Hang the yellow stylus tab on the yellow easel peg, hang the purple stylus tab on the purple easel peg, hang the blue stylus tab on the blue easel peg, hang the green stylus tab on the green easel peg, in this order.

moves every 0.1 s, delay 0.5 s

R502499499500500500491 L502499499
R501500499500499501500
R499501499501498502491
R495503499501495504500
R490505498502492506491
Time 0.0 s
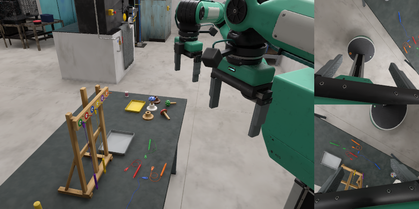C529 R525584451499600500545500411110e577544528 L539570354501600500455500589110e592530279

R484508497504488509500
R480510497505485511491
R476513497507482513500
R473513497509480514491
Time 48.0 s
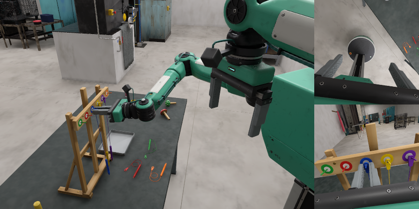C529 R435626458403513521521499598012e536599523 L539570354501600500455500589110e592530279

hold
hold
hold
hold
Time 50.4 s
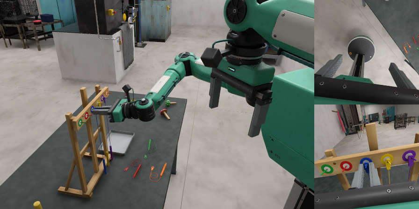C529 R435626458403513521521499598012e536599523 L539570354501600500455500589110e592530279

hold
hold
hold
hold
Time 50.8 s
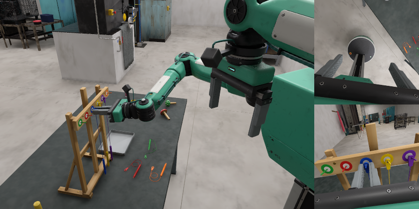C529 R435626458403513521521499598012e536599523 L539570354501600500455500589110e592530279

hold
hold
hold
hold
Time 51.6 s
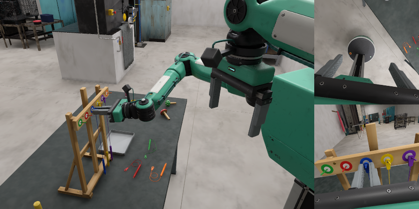C529 R435626458403513521521499598012e536599523 L539570354501600500455500589110e592530279

hold
hold
R502498499500500500516
hold
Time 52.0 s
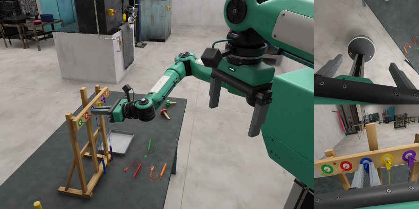C529 R435626458403513521521499598012e536599523 L539570354501600500455500589110e592530279

hold
hold
hold
R505498499
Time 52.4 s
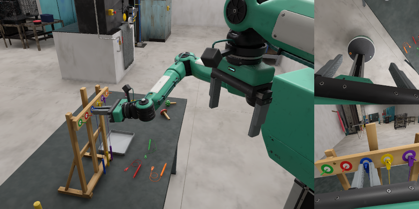C529 R435626458403513521521499598012e536599523 L539570354501600500455500589110e592530279

R510497498
R516496496
R519496496499500500500
R517498497497500500500
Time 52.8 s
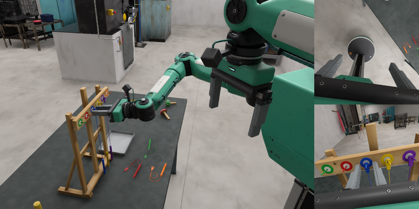C529 R435626458403513521521499598028e536599523 L539570354501600500455500589110e592530279

R512501500494501499500
R508505502490502499500
R506510505484503498500
R507514507479504498500
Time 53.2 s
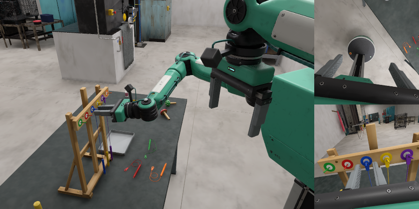C529 R438625457403513521521499598028e537599524 L539570354501600500455500589110e592530279

R509517508475506497500
R511520509471507496500
R511521510469509496500
R511522511469510496500
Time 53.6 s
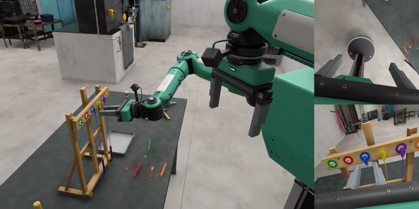C529 R443626457403516520522508597028e539598526 L539570354501600500455500589110e592530279

R511522510470511496500
R511522510470512495500
R511522510470514495500
R511522511471515495500
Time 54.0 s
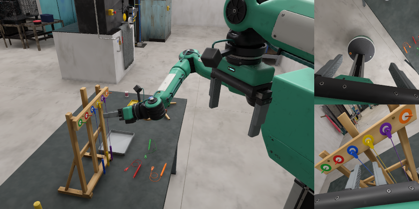C529 R446634460406528520530541586028e542596528 L539570354501600500455500589110e592530279

R511522510472515495500
R511521510472516496500
R512521510473518495500
R512521510474519495500
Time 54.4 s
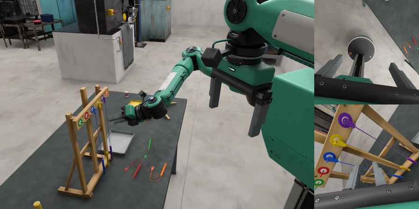C529 R450644465411542519545571554028e546594530 L539570354501600500455500589110e592530279

R511521510474519495500
R512522510475520495500
R512521510476521494500
R512521510476522494500
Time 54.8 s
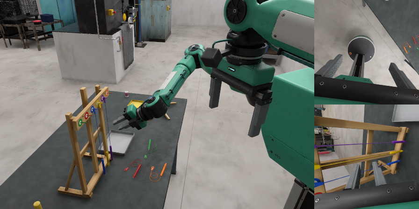C529 R454654470418555517557582509028e550592532 L539570354501600500455500589110e592530279

R512521510477523494500e504502502 Le498501500
R512521510478523494500
R511520510479524494500
R512522511480525493500
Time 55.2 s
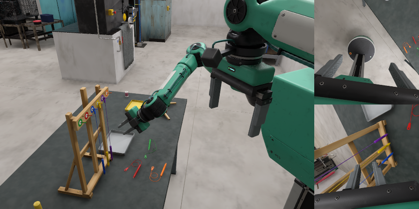C529 R459664474427567516558572462028e552590533 L539570354501600500455500589110e592530279

R512521511481526493500
R512520510483526493500
R513520510483527493500
R512520509484527493500
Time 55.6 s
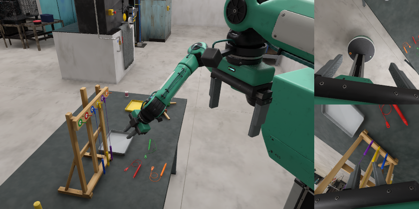C529 R463673479438578513543547423028e554590534 L539570354501600500455500589110e592530279

R512520510485528492500
R512520510486528492500
R512521510487529492500
R513521510489529492500
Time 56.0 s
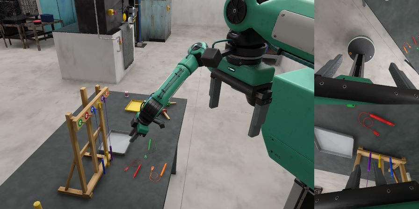C529 R468683484451587511512519403028e554590534 L539570354501600500455500589110e592530279

R512520510490530492500
R512519510491530492500
R512519510491530491500
R513520509492530491500
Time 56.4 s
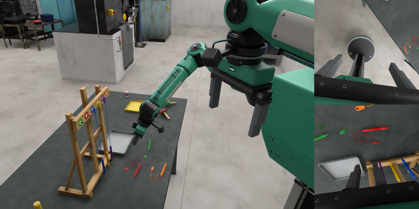C529 R472692488465593507472497404028e553591533 L539570354501600500455500589110e592530279

R512519509494529491500
R511517509496527491500
R509514507497523493500
R508511506498518494500
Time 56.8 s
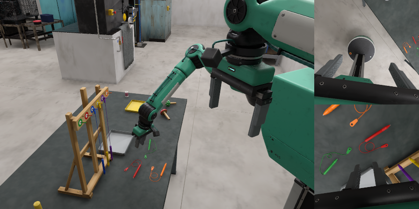C529 R477701493478598505433489427028e551592532 L539570354501600500455500589110e592530279

R506507504499513496500
R504503502500508498500
R503501501500504499500
hold
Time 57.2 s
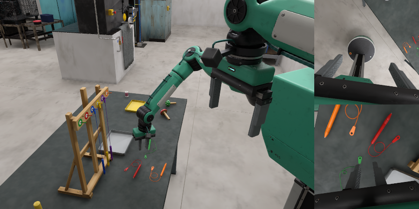C529 R481710497493600502407494463028e547595531 L539570354501600500455500589110e592530279

hold
R501503501500501500497
R502508502
R502516505500502500500
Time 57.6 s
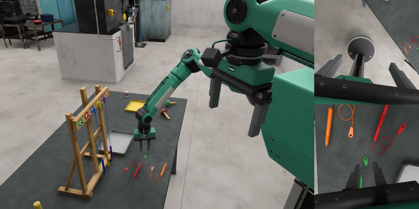C529 R484714499499600500401499484028e546597530 L539570354501600500455500589110e592530279

R502522506500503500500
R502524505
R502523504500502500500
R502517501
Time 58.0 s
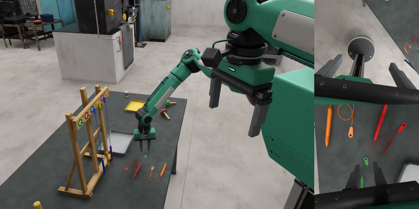C529 R484715500500600500401500485025e546597529 L539570354501600500455500589110e592530279

R502511500
R501506499e492503495
R501502500
hold
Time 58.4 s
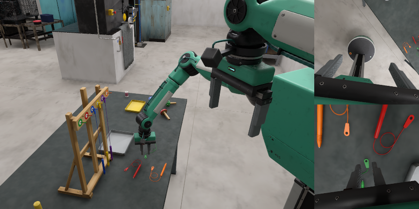C529 R484724502500600500401500488025e542601527 L539570354501600500455500589110e592530279

R501501500
R501501500500500500475
hold
hold
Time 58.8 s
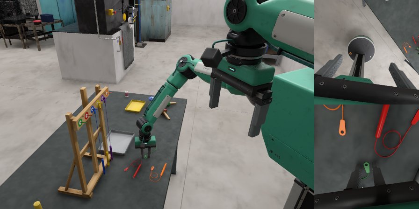C529 R484730503500600500401500490025e540603525 L539570354501600500455500589110e592530279

hold
hold
hold
R502497500
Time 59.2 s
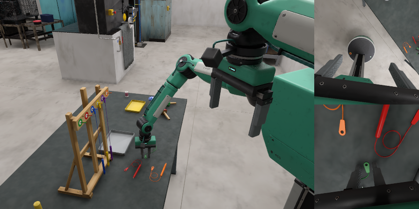C529 R484730502500600500401500490022e539603525 L539570354501600500455500589110e592530279

R502492500
R502481502500498500500
R503471505500496500500
R504463509500493500500
R503460511500488500500
R504459514500482500500
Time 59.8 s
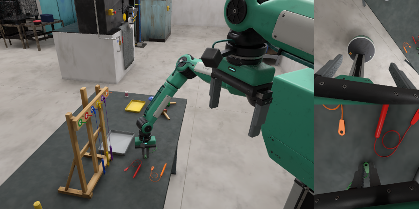C529 R484730503500600500401500490012e539603525 L539570354501600500455500589110e592530279

R504459516500477500500
R504459516499473500500
R504460516499470500500
R504460517500469501500
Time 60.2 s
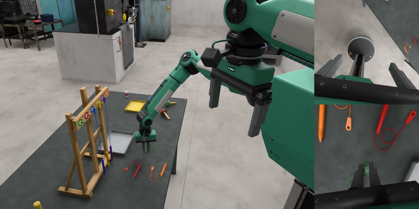C529 R485719505500600500401500484012e545598529 L539570354501600500455500589110e592530279

R504460517501468502500
R504461516501468502500
R504462516501467503500
R502464514502467505500
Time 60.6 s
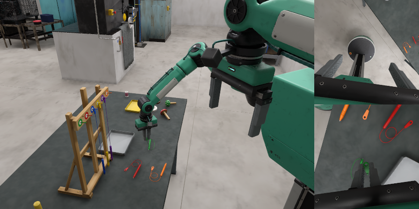C529 R486702511500600500412500453012e556590534 L539570354501600500455500589110e592530279

R501465511504468508500
R500466507505468509500e524494504
R500466505507468510500
R499466503508468510500
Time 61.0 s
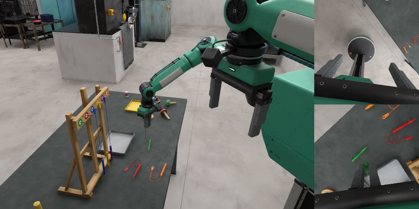C529 R487685519498600500442499418012e566584538 L539570354501600500455500589110e592530279

R499466501509469510500
R498466500510469510500
R498466499511469510500
R497466497513470509500
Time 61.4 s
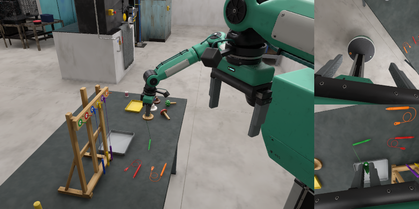C529 R487670524488599503487501401012e578579540 L539570354501600500455500589110e592530279

R496466493514470509500e516498500
R494465489516471509500
R493465485517471509500
R491468479518472508500
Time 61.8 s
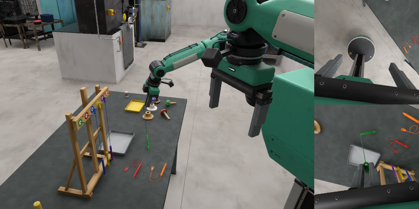C529 R486656524472596507532516407012e588575541 L539570354501600500455500589110e592530279

R489472474519473508500
R487478469520474508500e489501500
R486485465521474507500e484503501
R484491460522475507500e474504500
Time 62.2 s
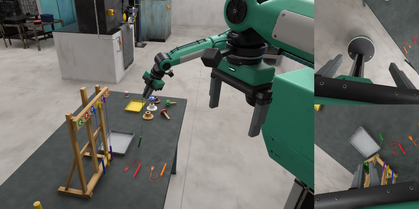C529 R484642522456589510565539435012e596573540 L539570354501600500455500589110e592530279

R483495457523476507500e469505500
R483496455524477507500e464508499
R483496456525478507500
R483496456526479507500
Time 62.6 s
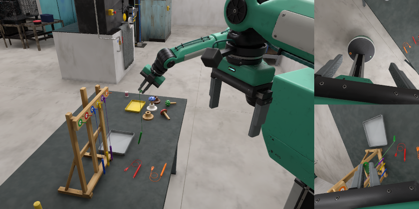C529 R479630511442580514578559479012e595572540 L539570354501600500455500589110e592530279

R483496456527480506500
R484496456528481506500
R483496455528482506500
R483496455528484506500
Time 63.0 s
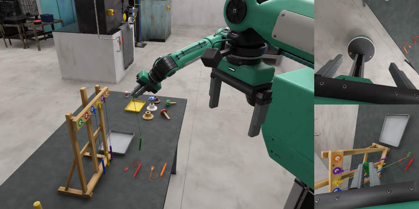C529 R471627493430569516570565529012e583574540 L539570354501600500455501589110e592530279

R483496455528486506500
R484495455526488507500
R484495456523491508500
R485495459518494509500
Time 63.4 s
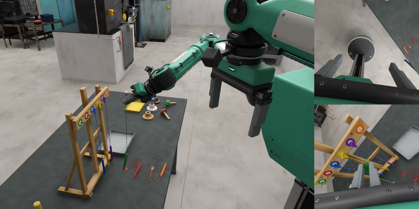C529 R463626475419556519550549571012e564581537 L539570354501600500455500589110e592530279

R486496462514496509500
R487496467509498509500e471521473
R486496472505499509500e476518475
R485497478502499509500
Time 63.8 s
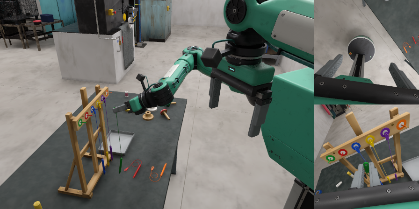C529 R455625455411541520530518594012e543595528 L539570354501600500455500589110e592530279

R484500484501500507500
R485500490501500504500
R487500493501500502500
R492499497
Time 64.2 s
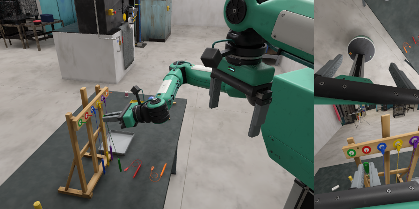C529 R448624439406525522523500597012e528608515 L539570354501600500455500589110e592530279

R496499499
R499498500
hold
hold
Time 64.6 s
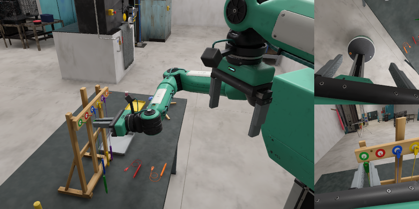C529 R441624432404515522522500597012e522614508 L539570354501600500455500589110e592530279

hold
hold
hold
R502499500
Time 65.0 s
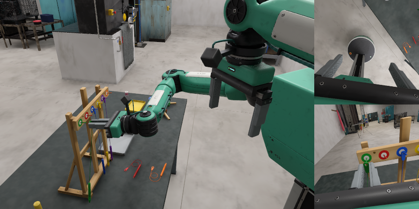C529 R438625431404514522522499598012e521615507 L539570354501600500455500589110e592530279

hold
hold
hold
hold
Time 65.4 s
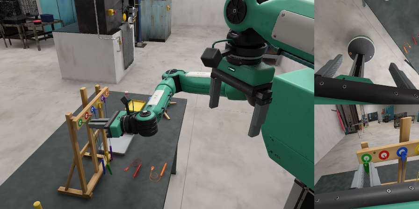C529 R437625431404515522522500598012e521615507 L539570354501600500455500589110e592530279

hold
hold
hold
hold
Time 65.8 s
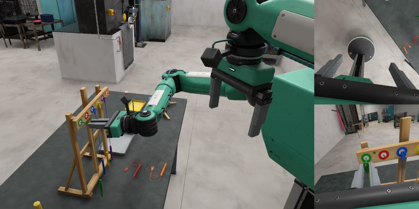C529 R438625431404515522522500598012e521615507 L539570354501600500455500589110e592530279

hold
hold
hold
hold
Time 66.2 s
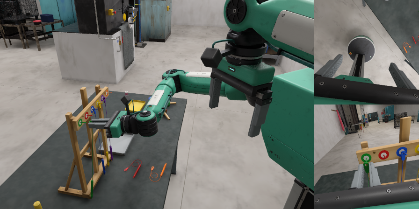C529 R438625431404515522522500598012e521615507 L539570354501600500455500589110e592530279

hold
R500499500
R497499500
R495500500
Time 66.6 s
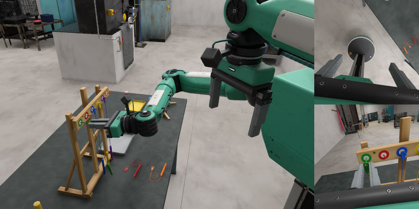C529 R438625431404515522522500598012e521615507 L539570354501600500455500589110e592530279

R494500501
R495500501
R495500501
R494500501
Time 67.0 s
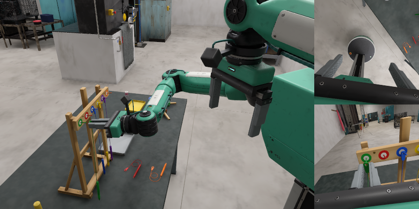C529 R437625432404515522522500597012e521615507 L539570354501600500455500589110e592530279

R494500501
R494500501
R495500501
R497500500
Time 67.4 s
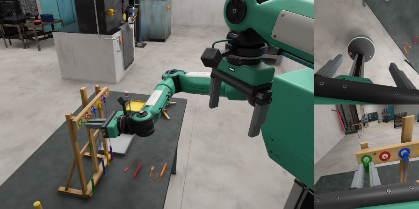C529 R434625432404515522522499597012e521615506 L539570354501600500455500589110e592530279

R499499499
R500499500
hold
hold
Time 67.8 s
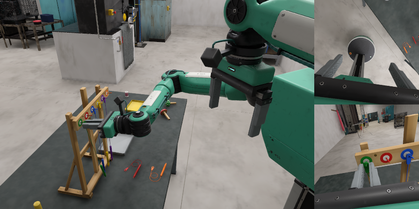C529 R431626433404515522522499597012e520615506 L539570354501600500455500589110e592530279

hold
hold
hold
hold
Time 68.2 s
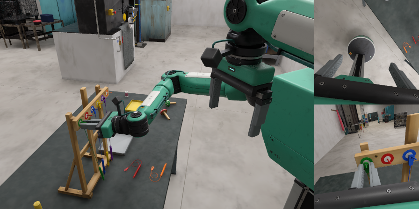C529 R429626433404515522522499598012e520615505 L539570354501600500455500589110e592530279

hold
hold
hold
hold
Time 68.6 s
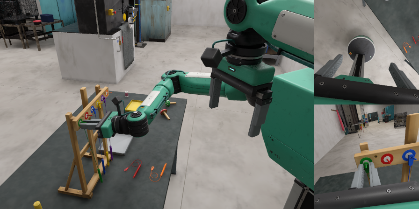C529 R429626433404515522522499598012e520615506 L539570354501600500455500589110e592530279

hold
hold
hold
hold
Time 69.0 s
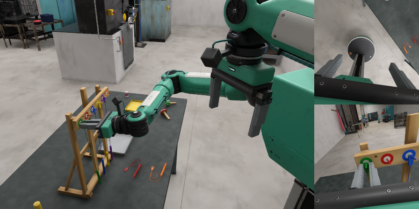C529 R429627433404515522522499598012e520615506 L539570354501600500455500589110e592530279

hold
hold
hold
R502498499500500501516
